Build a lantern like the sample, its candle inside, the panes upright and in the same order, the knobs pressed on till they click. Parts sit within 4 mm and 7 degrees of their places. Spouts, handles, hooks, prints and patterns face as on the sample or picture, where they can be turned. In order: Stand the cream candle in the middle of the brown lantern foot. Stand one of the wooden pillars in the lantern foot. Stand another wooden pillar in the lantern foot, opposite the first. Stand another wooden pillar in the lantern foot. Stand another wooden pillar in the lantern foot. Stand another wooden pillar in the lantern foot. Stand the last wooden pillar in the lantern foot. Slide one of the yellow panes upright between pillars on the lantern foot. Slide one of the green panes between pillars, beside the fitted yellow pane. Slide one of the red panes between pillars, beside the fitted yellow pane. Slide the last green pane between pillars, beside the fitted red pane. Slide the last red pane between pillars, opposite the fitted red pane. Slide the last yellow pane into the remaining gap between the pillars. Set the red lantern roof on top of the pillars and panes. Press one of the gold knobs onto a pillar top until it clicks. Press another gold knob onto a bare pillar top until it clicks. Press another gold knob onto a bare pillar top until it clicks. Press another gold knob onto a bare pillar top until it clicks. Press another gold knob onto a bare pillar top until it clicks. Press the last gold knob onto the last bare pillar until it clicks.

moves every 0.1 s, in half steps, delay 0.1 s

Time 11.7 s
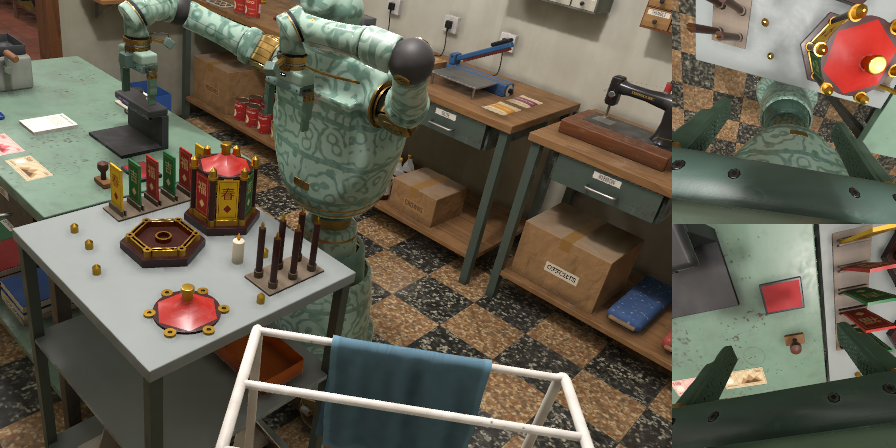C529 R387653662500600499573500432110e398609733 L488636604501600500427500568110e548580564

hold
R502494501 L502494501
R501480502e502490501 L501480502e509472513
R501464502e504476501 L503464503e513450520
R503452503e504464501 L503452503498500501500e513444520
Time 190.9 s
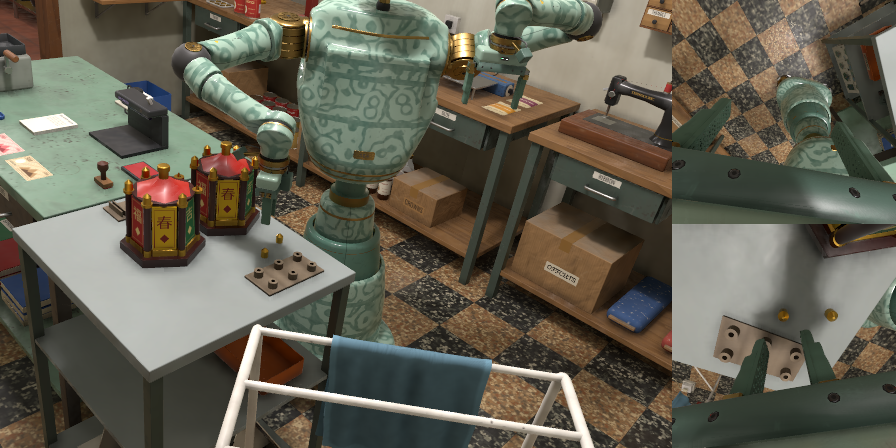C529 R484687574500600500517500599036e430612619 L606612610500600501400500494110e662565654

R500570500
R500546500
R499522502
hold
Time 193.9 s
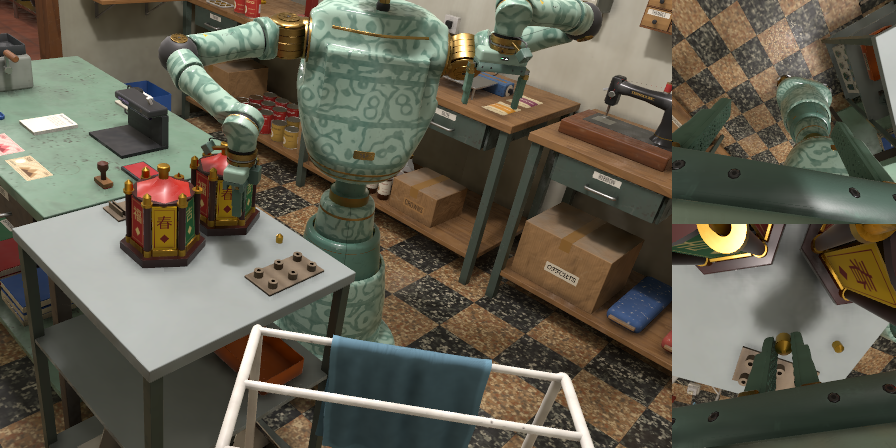C529 R464681575501600500517500599016e419610630 L606612610500600501400500494110e662565654

R426430504
R431438503
R441454504
R460484501
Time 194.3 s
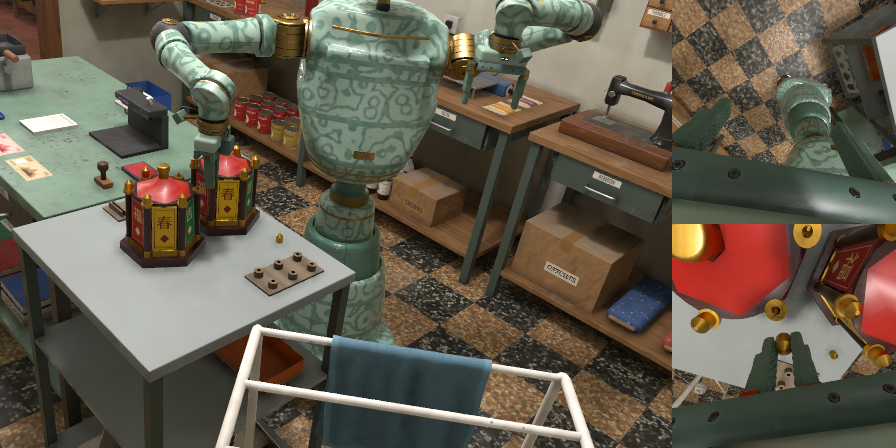C529 R448666576501600500517500599016e413605639 L606612610500600501400500494110e662565654

R477510500
R489514501
hold
hold
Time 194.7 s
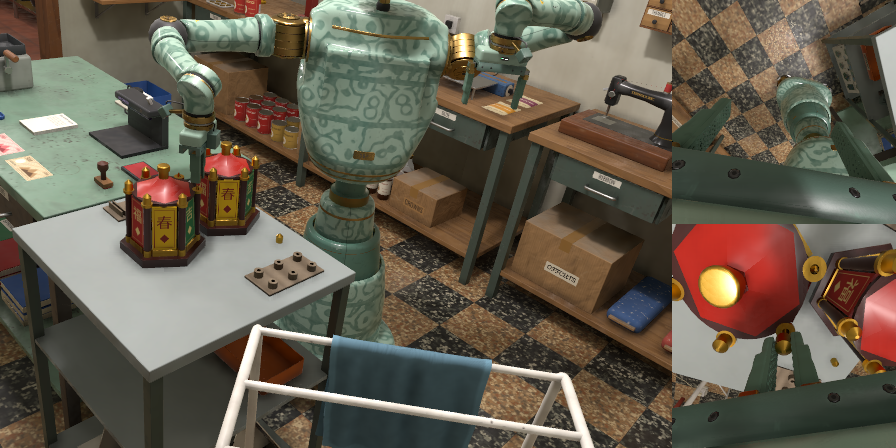C529 R442665576501600500517500599016e411605642 L606612610500600501400500494110e662565654

hold
R502504501
R502510501
R502512501
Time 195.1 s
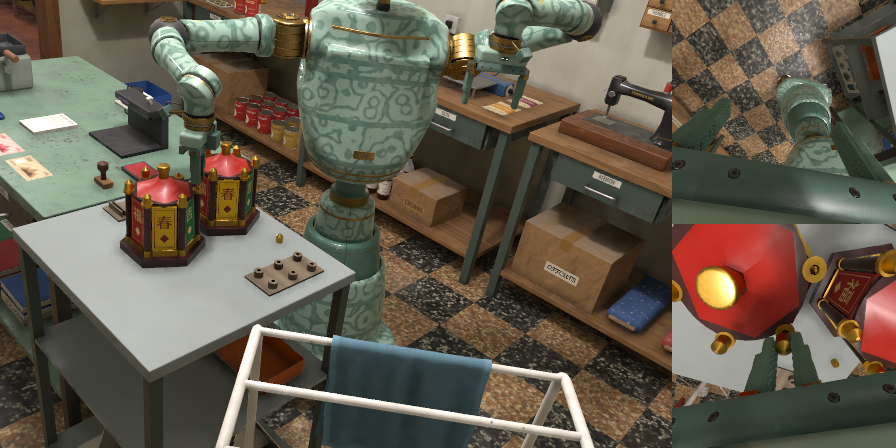C529 R442666576501600500517500599016e411605642 L606612610500600501400500494110e662565654

R501514502
R499514502
R499514502
R500514500
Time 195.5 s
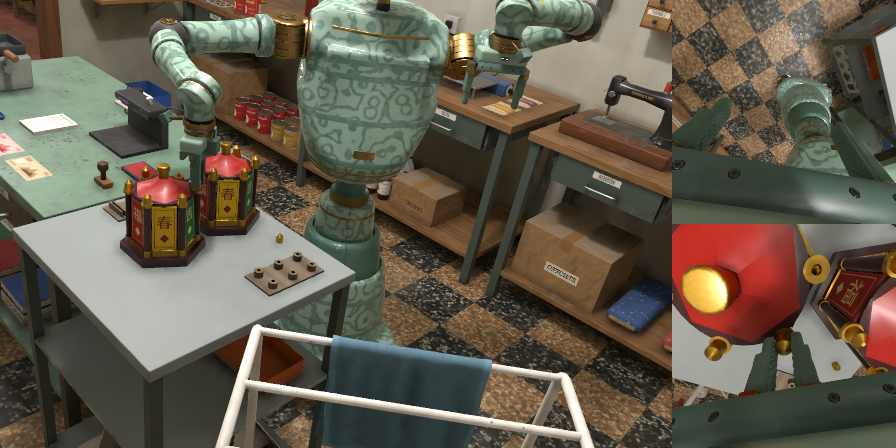C529 R442669577501600500517500599016e411606642 L606612610500600501400500494110e662565654

R500514500
R499520502
R499524502500500500500
R499526502
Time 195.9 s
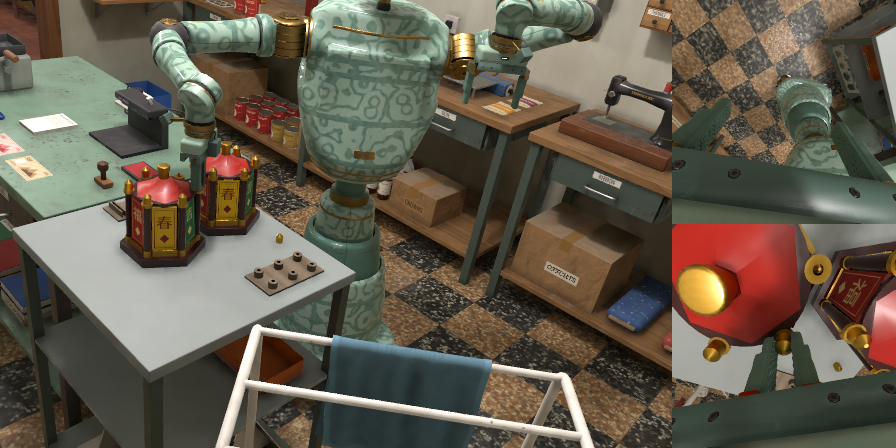C529 R442670576501600499517501599016e411606641 L607612610500600500400500494110e662565653

R498524501
R498514501
R498506501
R498504501
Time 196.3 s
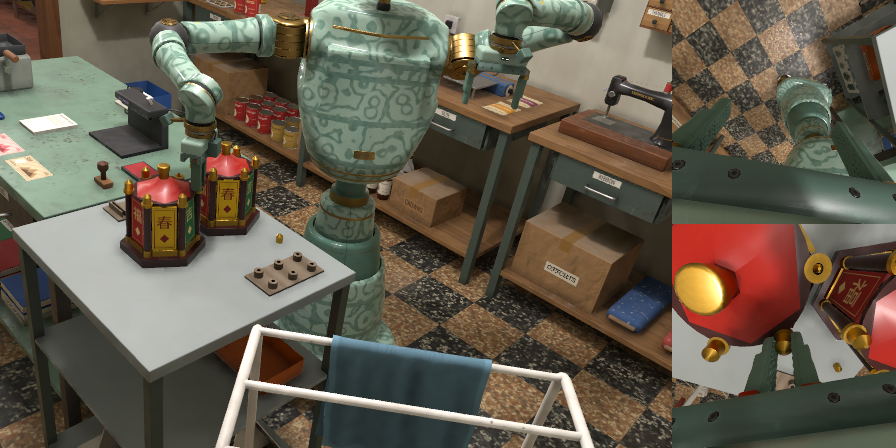C529 R442670576500600499517501599016e411606642 L606612610500600501400500494110e662565653

hold
hold
R500500500
hold
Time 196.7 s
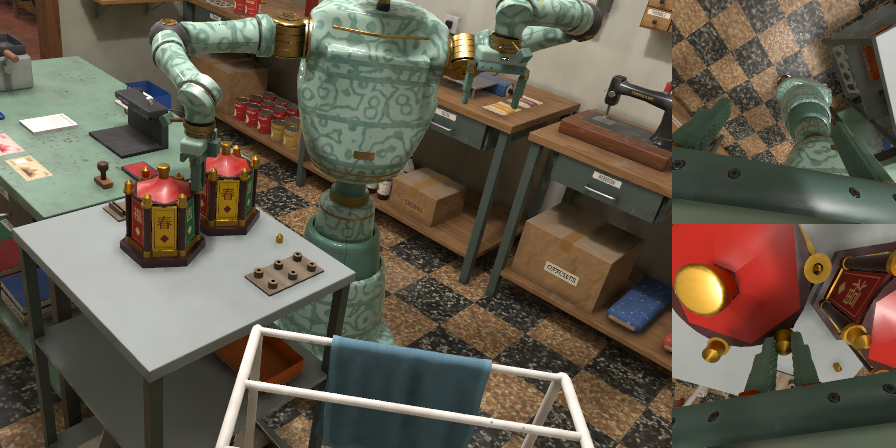C529 R442670577501600499517500599016e411606642 L606612610500600501400500494110e662565654

hold
hold
R499500502500500500516
hold
hold
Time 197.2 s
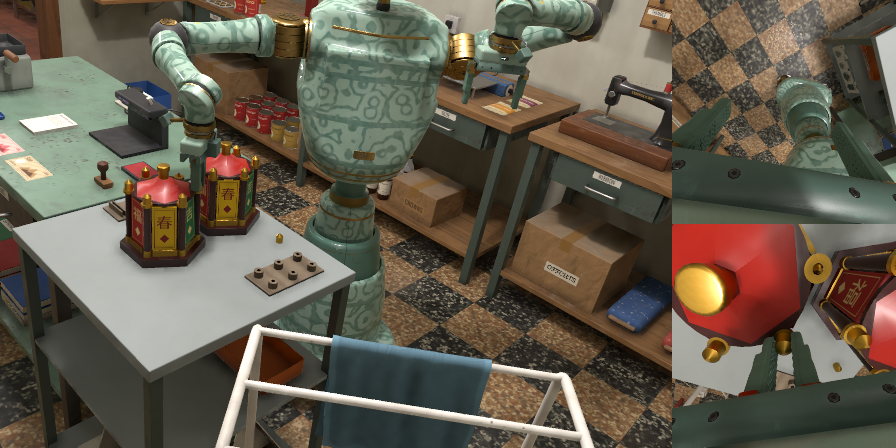C529 R442670576501600500517500599028e411606642 L606612610500600501400500494110e662565654

hold
R500498500
R500488500
R499474502500498500503
R507460504500492500500
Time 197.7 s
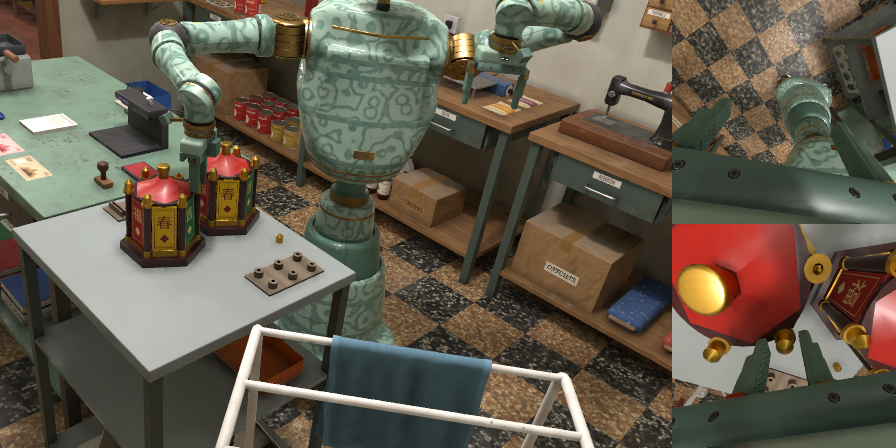C529 R442669576501600500517500599032e411606642 L606612610500600501400500494110e662565654

R517450507500486500500
R536474512500484500500
R557508518500480500500
R570534524500476500500
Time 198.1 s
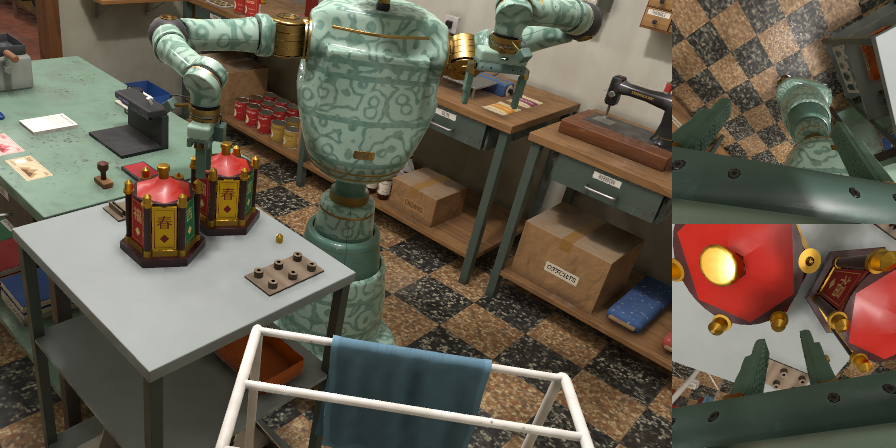C529 R446661578501600500508500600035e411604642 L606612610500600501400500494110e662565654

R578546526500474500500
R580552527500474500500
R581554529500474500500
R581554529500474500500
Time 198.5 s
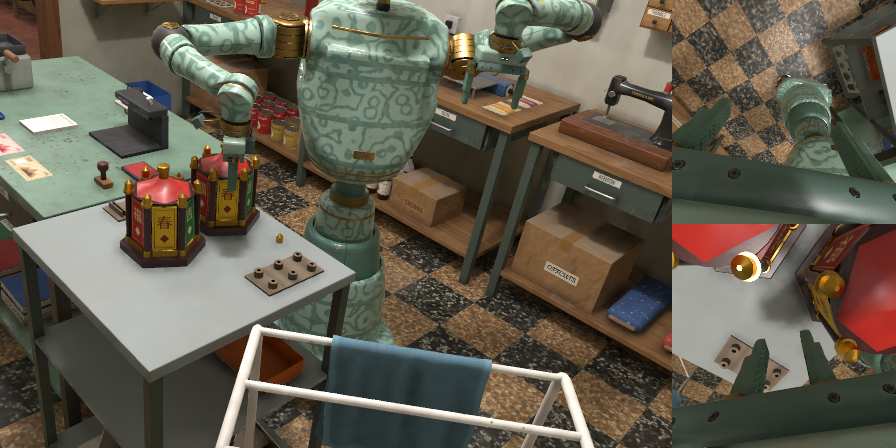C529 R463671583500600500488500599035e414608636 L606612610500600501400500494110e662565654

R578552526501474498500
R578554526501474498500e537524458
R576556526500474500500
R562564522498474499500
